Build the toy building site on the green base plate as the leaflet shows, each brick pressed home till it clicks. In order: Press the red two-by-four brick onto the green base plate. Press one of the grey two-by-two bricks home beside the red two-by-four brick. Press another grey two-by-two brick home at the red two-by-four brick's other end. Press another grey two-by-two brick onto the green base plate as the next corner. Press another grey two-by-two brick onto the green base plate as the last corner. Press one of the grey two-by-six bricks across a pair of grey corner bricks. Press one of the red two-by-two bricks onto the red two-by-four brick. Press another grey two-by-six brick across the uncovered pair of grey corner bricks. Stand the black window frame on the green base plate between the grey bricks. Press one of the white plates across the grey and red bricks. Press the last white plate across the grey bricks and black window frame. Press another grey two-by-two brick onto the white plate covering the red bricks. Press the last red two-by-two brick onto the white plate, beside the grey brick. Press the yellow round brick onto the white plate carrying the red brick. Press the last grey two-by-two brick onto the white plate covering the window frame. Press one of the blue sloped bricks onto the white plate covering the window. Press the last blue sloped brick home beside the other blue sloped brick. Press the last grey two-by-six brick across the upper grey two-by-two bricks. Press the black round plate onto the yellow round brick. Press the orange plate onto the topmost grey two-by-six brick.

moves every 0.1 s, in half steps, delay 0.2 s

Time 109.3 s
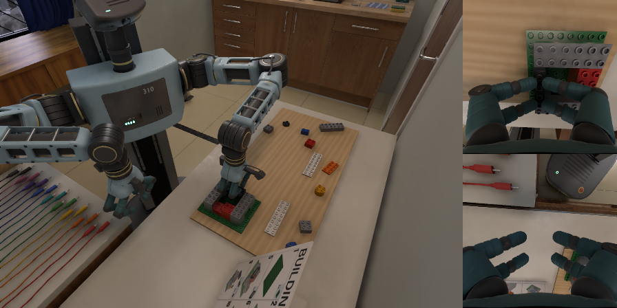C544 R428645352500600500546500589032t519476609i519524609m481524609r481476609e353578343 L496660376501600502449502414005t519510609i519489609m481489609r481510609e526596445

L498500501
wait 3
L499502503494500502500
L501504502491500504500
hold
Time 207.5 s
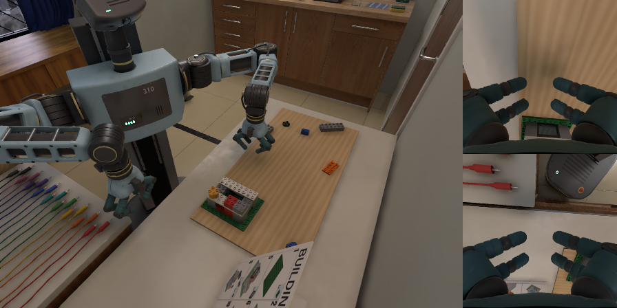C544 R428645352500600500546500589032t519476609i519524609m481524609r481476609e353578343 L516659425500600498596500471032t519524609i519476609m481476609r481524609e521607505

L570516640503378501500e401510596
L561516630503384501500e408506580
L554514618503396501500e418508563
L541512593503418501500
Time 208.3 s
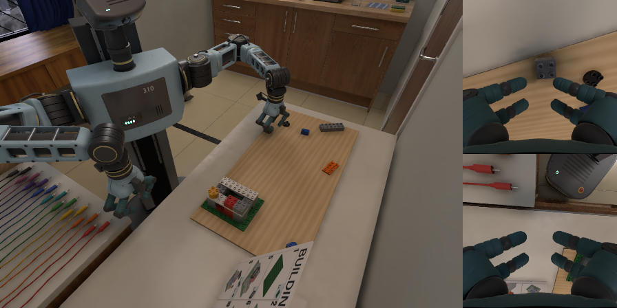C544 R428645352500600500546500589032t519476609i519524609m481524609r481476609e353578343 L534664459500600499571501570032t519524609i519476609m481476609r481524609e498608527

hold
hold
hold
hold
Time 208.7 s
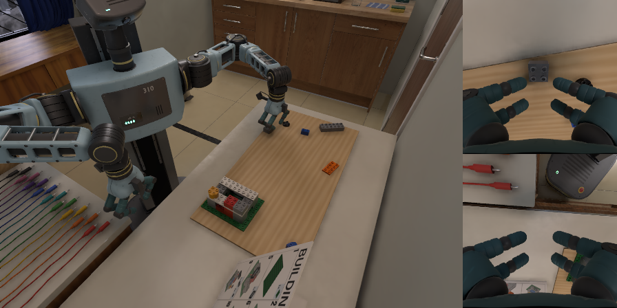C544 R428645352500600500546500589032t519476609i519524609m481524609r481476609e353578343 L535664460500600500568500574032t519524609i519476609m481476609r481524609e498608527

hold
L496498500
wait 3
L497506499
L497516497500498500500
L497526497
L497530497t500495500i500505500m500505500r500495500
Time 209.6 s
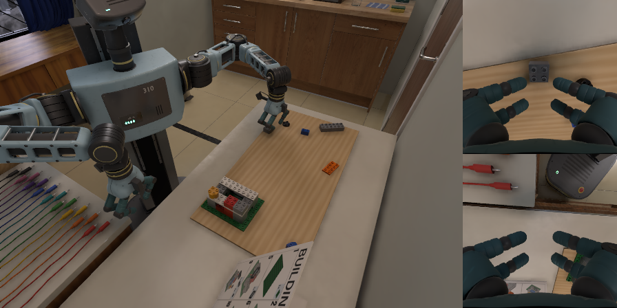C544 R428645352500600500546500589032t519476609i519524609m481524609r481476609e353578343 L535664460500600500568500574032t519524609i519476609m481476609r481524609e498608527

L497526499
L497522499t500495500i500505500m500505500r500495500
Lt500495500i500505500m500505500r500495500
L498508501t500495500i500505500m500505500r500495500
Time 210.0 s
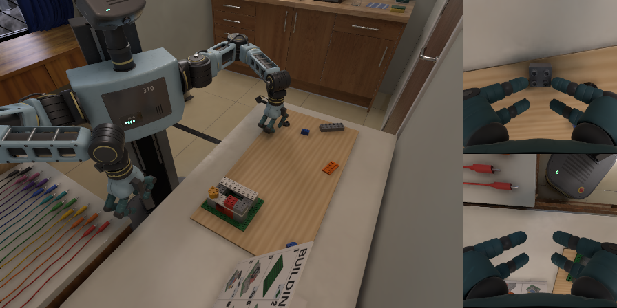C544 R428645352500600500546500589032t519476609i519524609m481524609r481476609e353578343 L534669460500600500567500574024t519520609i519480609m481480609r481520609e498608527

Lt500500501i500505500m500505500r500495500
Lt500501500i500501500m500505500r500495500
Lm500505500r500495500
L498506501t500498499i500502499m500501499r500499499
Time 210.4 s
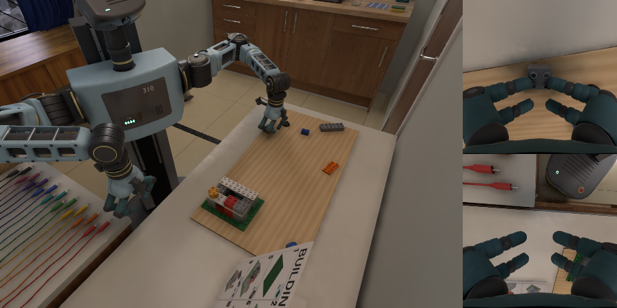C544 R428645352500600500546500589032t519476609i519524609m481524609r481476609e353578343 L535669460500600500567500574020t519518610i519482610m481485609r481515609e499608527

Lt500495498i500506497m500504497r500496497
Lt500493496i500510494m500507494r500493494
L498500501t500492496i500511494m500508494r500492494
L498494501
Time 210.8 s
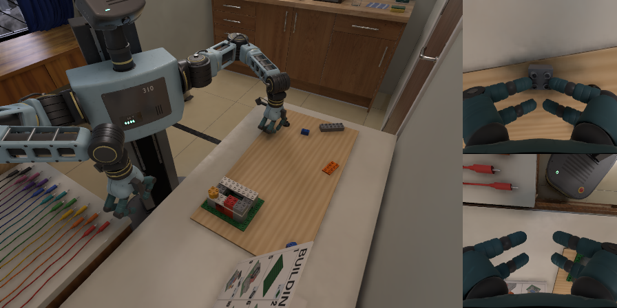C544 R428645352500600500546500589032t519476609i519524609m481524609r481476609e353578343 L534670460500600500567500574020t519519609i519483609m481489608r481511607e499608527

L498482501m500503499r500498499
L496462495500502500500i500512493m500502499
L491430480500510500500e514508492
L483404455500520500500
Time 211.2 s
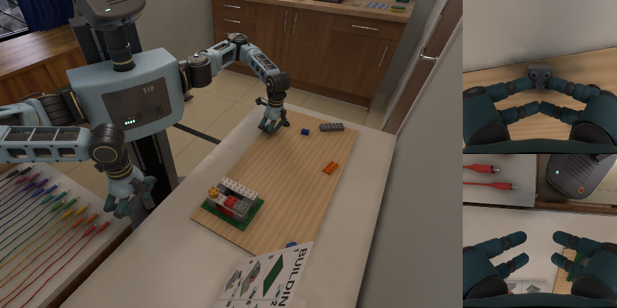C544 R428645352500600500546500589032t519476609i519524609m481524609r481476609e353578343 L535669459500600500567500574020t519518609i519482610m481494604r481506604e498608527

L473398420500536500500
L464408387500550500500
L455436361500562500500
L449462343500568500500
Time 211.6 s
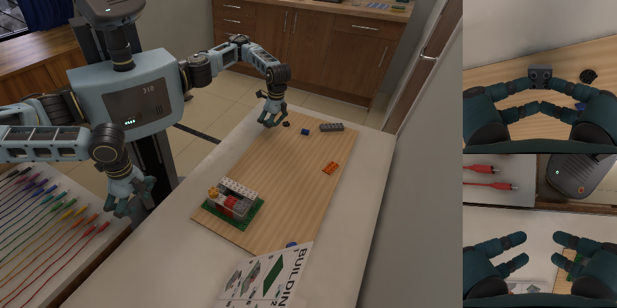C544 R428645352500600500546500589032t519476609i519524609m481524609r481476609e353578343 L532656452500600500575500566020t519518609i519482610m481494605r481506604e506608522

L446482334500572500500
L442492331500574500500
L441498329498574501500
L441500329498574501500t500492496i500513492r500498499
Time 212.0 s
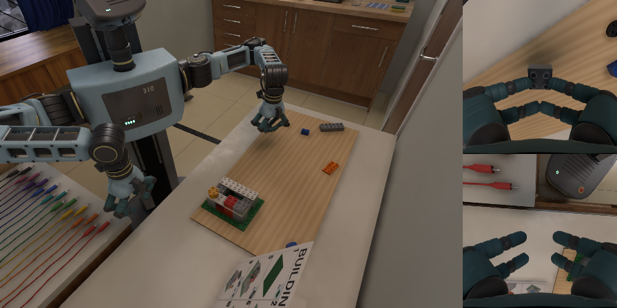C544 R428645352500600500546500589032t519476609i519524609m481524609r481476609e353578343 L526650430500600501593500537020t519518609i519482610m481494605r481506604e523605502

L441500329498574501500e543488319
L441500329498574501500e525482322
L441500329497574499500e507484319
L444498330497574499500
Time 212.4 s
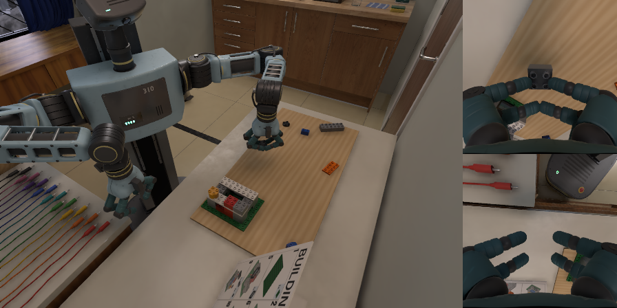C544 R428645352500600500546500589032t519476609i519524609m481524609r481476609e353578343 L517650404500600501600500500020t519518609i519482610m481494605r481506605e531604475

L446498340496570500500
L450500356496564500500
L461500386496550500500
L472500418497536499500
